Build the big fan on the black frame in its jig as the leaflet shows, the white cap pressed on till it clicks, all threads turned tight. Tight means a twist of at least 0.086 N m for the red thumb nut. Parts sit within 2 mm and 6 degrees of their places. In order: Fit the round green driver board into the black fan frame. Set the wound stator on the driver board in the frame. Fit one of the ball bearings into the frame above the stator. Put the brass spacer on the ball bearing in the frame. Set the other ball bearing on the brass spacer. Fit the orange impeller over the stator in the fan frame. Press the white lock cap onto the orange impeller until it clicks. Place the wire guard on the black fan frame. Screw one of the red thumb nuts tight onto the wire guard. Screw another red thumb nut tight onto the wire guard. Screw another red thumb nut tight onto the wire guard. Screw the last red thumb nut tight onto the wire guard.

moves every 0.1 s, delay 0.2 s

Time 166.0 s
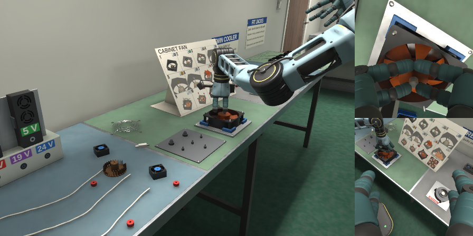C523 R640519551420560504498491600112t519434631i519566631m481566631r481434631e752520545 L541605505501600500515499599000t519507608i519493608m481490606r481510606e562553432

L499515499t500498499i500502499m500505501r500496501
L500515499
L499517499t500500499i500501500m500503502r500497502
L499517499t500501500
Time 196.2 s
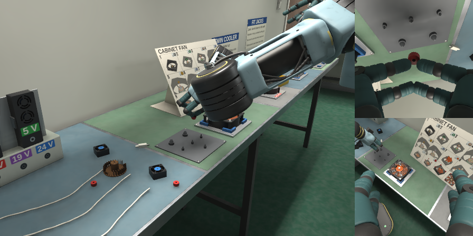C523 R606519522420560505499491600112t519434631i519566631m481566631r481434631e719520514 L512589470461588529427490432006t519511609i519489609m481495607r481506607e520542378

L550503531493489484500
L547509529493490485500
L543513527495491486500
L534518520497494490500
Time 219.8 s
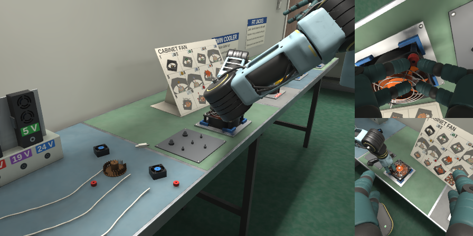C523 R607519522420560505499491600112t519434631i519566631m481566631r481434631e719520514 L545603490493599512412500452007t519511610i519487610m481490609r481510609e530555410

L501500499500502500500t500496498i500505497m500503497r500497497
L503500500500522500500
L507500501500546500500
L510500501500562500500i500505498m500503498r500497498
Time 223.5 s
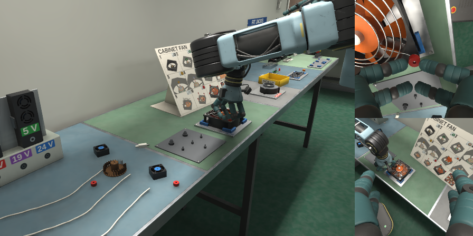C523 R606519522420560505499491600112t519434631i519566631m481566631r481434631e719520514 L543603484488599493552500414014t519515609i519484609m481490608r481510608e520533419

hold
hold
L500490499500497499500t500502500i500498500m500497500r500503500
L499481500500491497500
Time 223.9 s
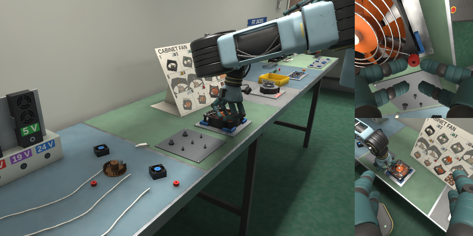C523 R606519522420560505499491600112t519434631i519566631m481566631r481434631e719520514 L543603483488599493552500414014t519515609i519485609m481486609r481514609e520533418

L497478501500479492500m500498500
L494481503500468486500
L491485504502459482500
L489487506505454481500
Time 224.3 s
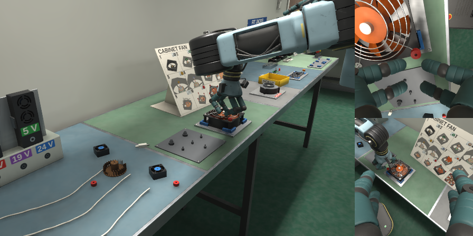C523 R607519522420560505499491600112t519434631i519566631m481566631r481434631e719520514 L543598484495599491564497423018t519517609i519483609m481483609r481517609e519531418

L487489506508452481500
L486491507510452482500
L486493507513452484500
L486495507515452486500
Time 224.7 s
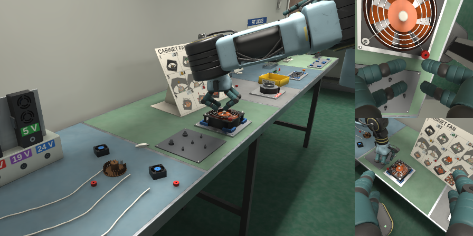C523 R606519522420560505499491600112t519434631i519566631m481566631r481434631e719520514 L540593487520598502592482467018t519517609i519483609m481483609r481517609e517532411

L487497507517452488500
L487498507518452491500
L488498508519454494500
L489497508518457496500
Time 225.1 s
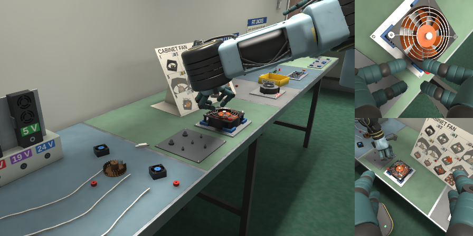C523 R606519522420560505499491600112t519434631i519566631m481566631r481434631e719520514 L535592490526591533593467518018t519517609i519483609m481483609r481517609e515534398

L490496509515467498500
L490496510511477499500
L492498507507488500500
hold
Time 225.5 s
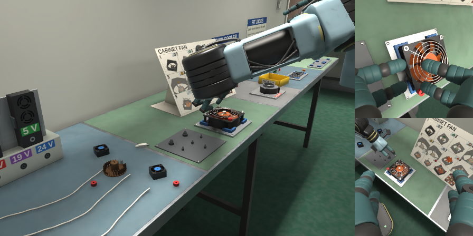C523 R606519522420560505499491600112t519434631i519566631m481566631r481434631e719520514 L530591494508581558574456551018t519517609i519483609m481483609r481517609e516534387

hold
hold
L501499499
hold
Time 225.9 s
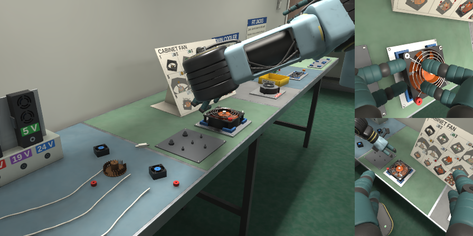C523 R606519522420560505499491600112t519434631i519566631m481566631r481434631e719520514 L528590496504579562570454554018t519517609i519483609m481483609r481517609e516535387

hold
L501500500
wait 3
L501499499 B503500503
B511502513
B523504527
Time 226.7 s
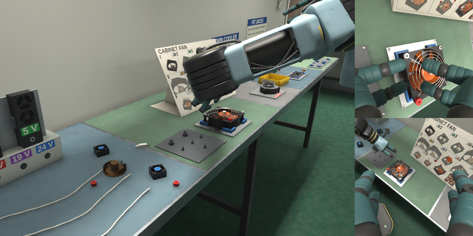C523 R606519522420560505499491600112t519434631i519566631m481566631r481434631e719520514 L528590496504579562570454554018t519517609i519483609m481483609r481517609e516535387

B535506540
B544507550
B548509556
B549510558
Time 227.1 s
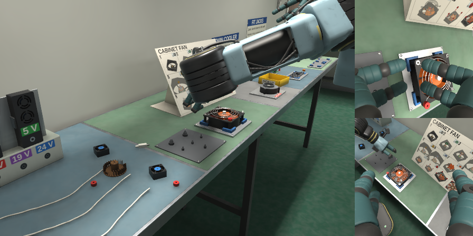C523 R594518525420559499492491599112t519434631i519566631m481566631r481434631e705520526 L517590493499578562566454559018t519517609i519483609m481483609r481517609e512535385

B548509555
B543508550
B534506541
B523504528
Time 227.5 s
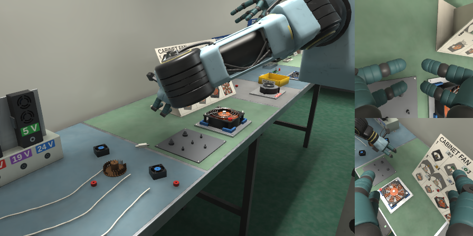C523 R557519531421560485475492597112t519434631i519566631m481566631r481434631e669520550 L488591487489579561555454570018t519517609i519483609m481483609r481517609e503535378

B512502513
hold
hold
hold
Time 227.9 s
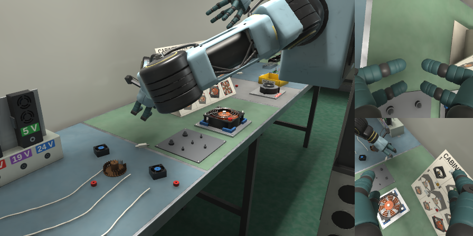C523 R538519531423560478467491594112t519434631i519566631m481566631r481434631e649519560 L474591481484579560549454574018t519517609i519483609m481483609r481517609e498535373

hold
hold
hold
hold
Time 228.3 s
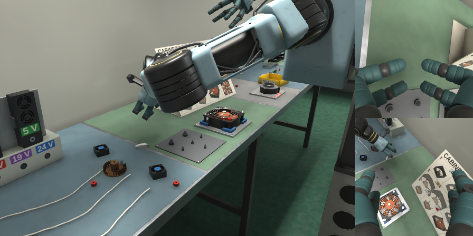C523 R541519530423560479467491594112t519434631i519566631m481566631r481434631e649520560 L475590480483579560549454574018t519517609i519483609m481483609r481517609e498535374

hold
L497499489499497500500
L491500478498493499500
L485500467496482497500
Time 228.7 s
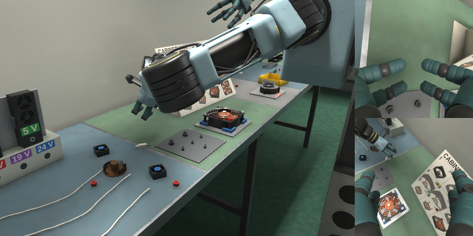C523 R540519531423560478467491594112t519434631i519566631m481566631r481434631e649520560 L475590481484579560549454574018t519517609i519483609m481483609r481517609e498535374

L483500461493472495500
L483500458491462493500
L482500458490456491500
L481499458491452489500
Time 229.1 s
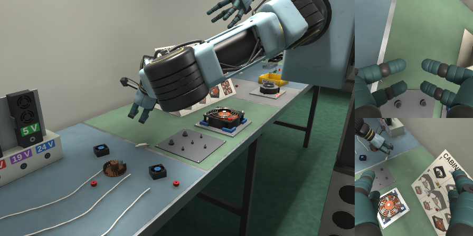C523 R540519531423560478467491594112t519434631i519566631m481566631r481434631e649520560 L470591471476582552533456583018t519517609i519483609m481483609r481517609e500533369

L481499458493452487500
L480499457495451487500
L480500457496452486500
L480500457498452486500
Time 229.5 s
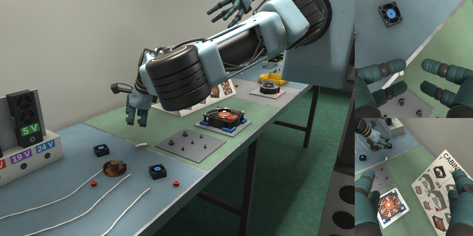C523 R540519531423560478467491594112t519434631i519566631m481566631r481434631e649520560 L463591456466590527480464591018t519517609i519483609m481483609r481517609e500532367

L480500457500452485500
L481500456502451485500
L481501457504452486500
L481503456506452487500
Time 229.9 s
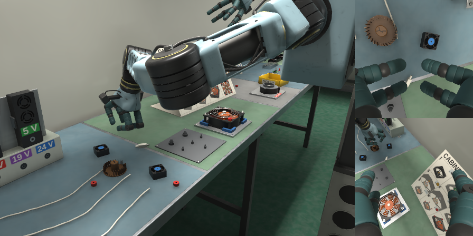C523 R540519531423560478467491594112t519434631i519566631m481566631r481434631e649520560 L456591441472596507428475565018t519517609i519483609m481483609r481517609e500531367

L480506456508452489500
L481510457510452490500
L482515459511453492500
L484524463511457494500
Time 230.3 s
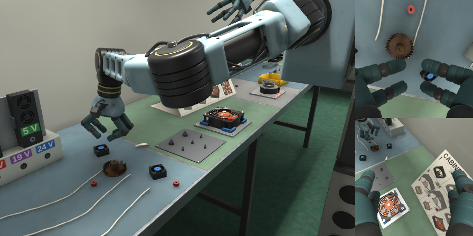C523 R540519531423560478467491594112t519434631i519566631m481566631r481434631e649520560 L449592426487599501402487512018t519517609i519483609m481483609r481517609e501529364

L487532468510463496500
L491534478507475498500e502502498
L495531487504486499500e500504502
L499520494e499504503
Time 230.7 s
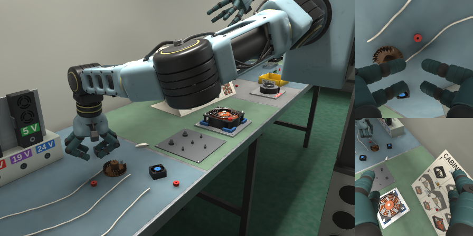C523 R540519531423560478467491594112t519434631i519566631m481566631r481434631e649520560 L444599414493599508407497464018t519517609i519483609m481483609r481517609e504528360

Le500504502
L502502500500500501500
hold
hold
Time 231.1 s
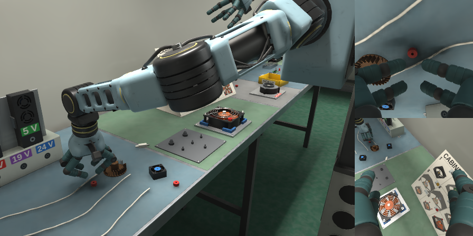C523 R539519531423560478467491594112t519434631i519566631m481566631r481434631e649520560 L442609410493599512414501448018t519517609i519483609m481483609r481517609e504529360

L500506502
L500513504
L500517504
L501516501
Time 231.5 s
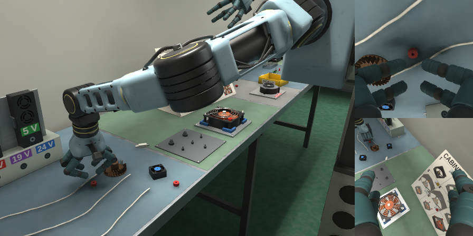C523 R540519531423560479467491594112t519434631i519566631m481566631r481434631e649519560 L442609410493599512414500448018t519517609i519483609m481483609r481517609e504530360

L501510500
L501505499
hold
hold
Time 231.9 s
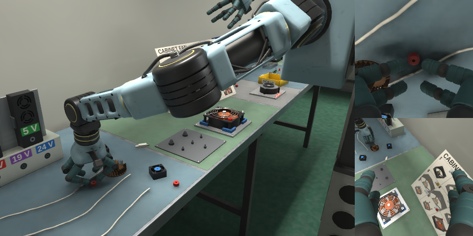C523 R539519531423560479467491594112t519434631i519566631m481566631r481434631e649519560 L441615411493599512414500448018t519517609i519483609m481483609r481517609e504533362

hold
L501499500500499500500t500495500i500505500m500505500r500495500
hold
L501498500500498500500t500495500i500505500
Lt500495500i500505500m500505500r500495500
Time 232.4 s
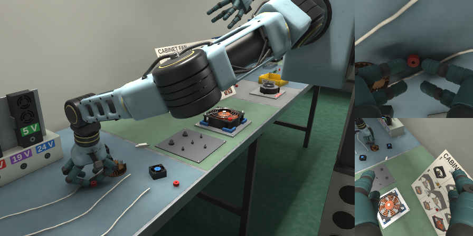C523 R540519531423560479467491594112t519434631i519566631m481566631r481434631e649519560 L441615411493599512415500448016t519516609i519483609m481484609r481516609e504533363

Lt500501500i500499500m500505500r500495500
L501500500500499500500i500499500
L501500500500498500500t500502500m500505500r500495500
Lm500505500r500495500
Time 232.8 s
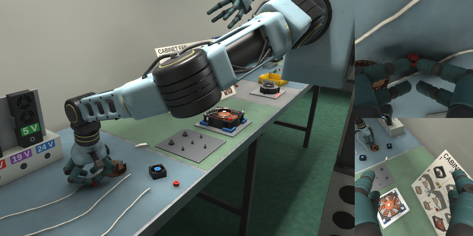C523 R540519531423560479467491594112t519434631i519566631m481566631r481434631e649519560 L441615411493599512415500447007t519511609i519488609m481490609r481510609e504533363

Lt500498499i500503498m500501499r500499499
Lt500496498i500506497m500503497r500497497
Lt500496498
hold
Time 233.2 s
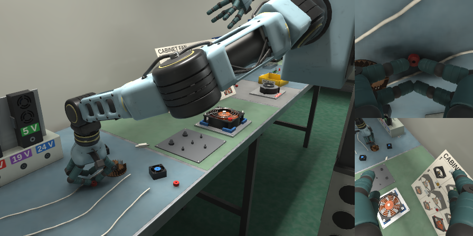C523 R540519531423560478467491594112t519434631i519566631m481566631r481434631e649519560 L441615411492599512416500445009t519513609i519487609m481493609r481507609e504533363

Li500504498m500503498r500497498
L501498500i500505497m500504497r500496497
L501490500t500497498
L501479501501499500500t500496498i500506497m500505497r500495497
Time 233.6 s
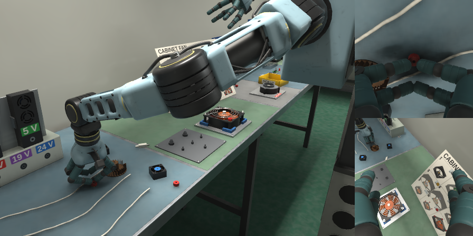C523 R540519531423560479467491594112t519434631i519566631m481566631r481434631e649519560 L441615411492599512416500445006t519511608i519489608m481494608r481506608e504533363

L500464505504497500500
L499455512507495499500t500495497i500507495m500506496r500494496
L497454524511491499500i500509494m500507495r500493495
L496459536515489499500
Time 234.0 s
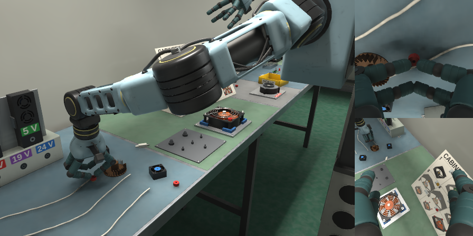C523 R539519531423560478467491594112t519434631i519566631m481566631r481434631e649519560 L441609412492599513417501444005t519511608i519489609m481494608r481506608e504530361

L494468547517487499500t500494496i500510493m500507495r500493495
L493477553518487499500
L493486557518487500500
L493492559519486501500
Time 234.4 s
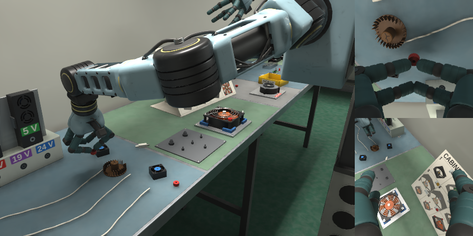C523 R540519531423560479467491594112t519434631i519566631m481566631r481434631e649520560 L440595423491596527424511435005t519511608i519489609m481494608r481506608e503528360

L493496560519486503500
L493497560519486503500
L493498559518486504500
L493498559518487505500
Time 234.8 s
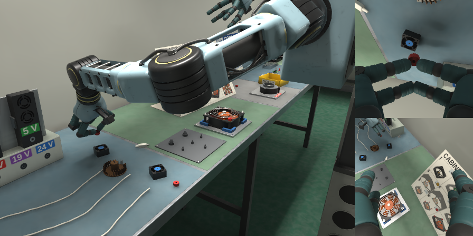C523 R540519531423560479467491594112t519434631i519566631m481566631r481434631e649519560 L437591444485588545436526428005t519511608i519489609m481495608r481506608e501533367

L493498558515488505500
L494498554513490505500
L495498545
L497498534505497502500
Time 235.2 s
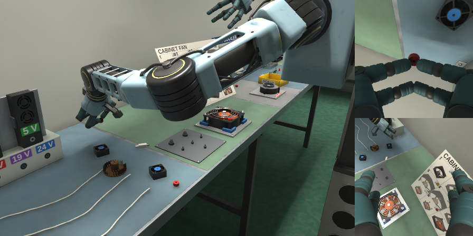C523 R540519531423560479467491594112t519434631i519566631m481566631r481434631e649519560 L434590465473577558446538425005t519511608i519489609m481495608r481506608e499539375

L498498520
L500500509501499501500
L501500502
hold
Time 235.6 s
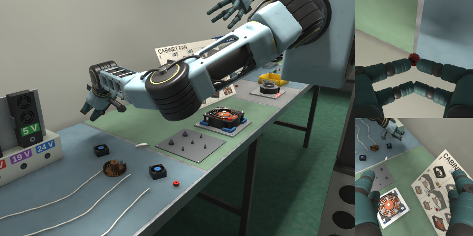C523 R540519531423560479467491594112t519434631i519566631m481566631r481434631e649519560 L432589478468571562449543425005t519511608i519489609m481495608r481506608e498543384

hold
hold
hold
B498497500
B494490500
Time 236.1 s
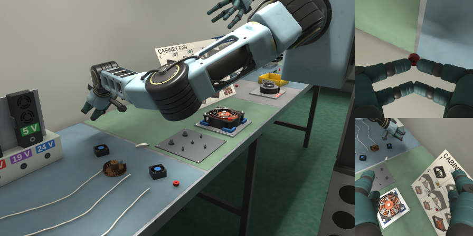C523 R540519531423560479467491594112t519434631i519566631m481566631r481434631e649519560 L432589479467571562449542425005t519511608i519489609m481495608r481506608e498543385

B488480499
B482469498
B476459498
B472452498
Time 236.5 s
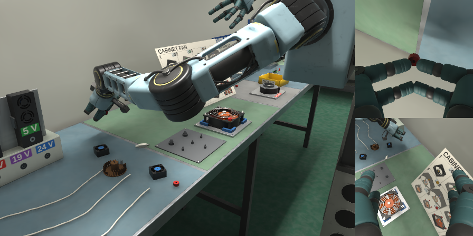C523 R543519532423560479467491594112t519434631i519566631m481566631r481434631e654519562 L435590480468571562450543425005t519511608i519489609m481495608r481506608e503543387

B469448498
B467445498
B467445498
B469448498
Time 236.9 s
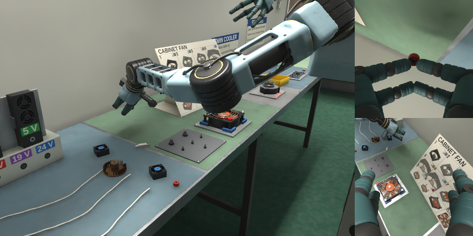C523 R566519542423560479468491594112t519434631i519566631m481566631r481434631e676519570 L458589491468571562449542425005t519511608i519489609m481495608r481506608e523543397

Lt500494497i500510492 B472452498
B476458498
B480467498
B486477499
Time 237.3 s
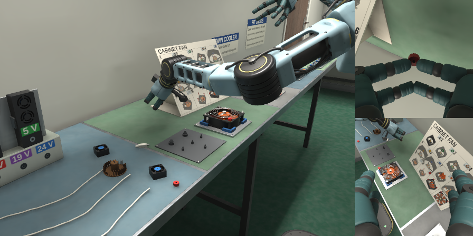C523 R592519553422560479468491594112t519434631i519566631m481566631r481434631e700519581 L483589502468571563448542425005t519511609i519489609m481495608r481506608e548543408

B493488500
hold
hold
hold
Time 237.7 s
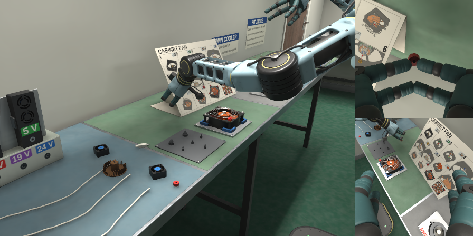C523 R604519558422559480469491595112t519434631i519566631m481566631r481434631e712520586 L495589508468571563448542426005t519511609i519489608m481495608r481506608e559543413

hold
hold
hold
hold
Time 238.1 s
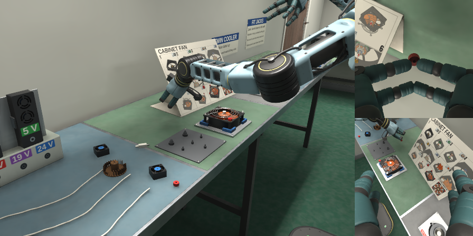C523 R602519558423560480469491595112t519434631i519566631m481566631r481434631e712519585 L493590507468571563448542426005t519511610i519490608m481495608r481506608e559543413

hold
hold
hold
hold
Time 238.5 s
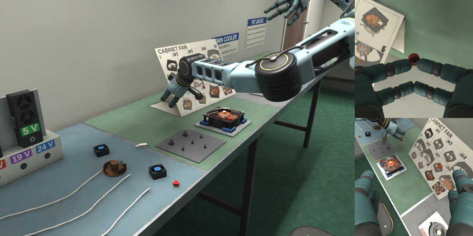C523 R603519558422560480469491595112t519434631i519566631m481566631r481434631e712519585 L494590508468571563448542426005t519511610i519490608m481495608r481506608e559543413

L513499500499500500500
L526500501497501499500
L541501501492502497500
L552501502487503495500t500493494i500509494
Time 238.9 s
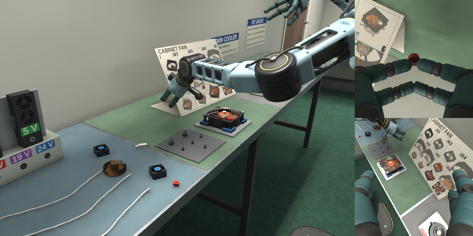C523 R603519558422560480469491595112t519434631i519566631m481566631r481434631e712519585 L495589508468571563448542426005t519511610i519490608m481495608r481506608e559543412

L560500503482504494500
L565501504479504494500
L566501504478504493500
L567502504477504493500
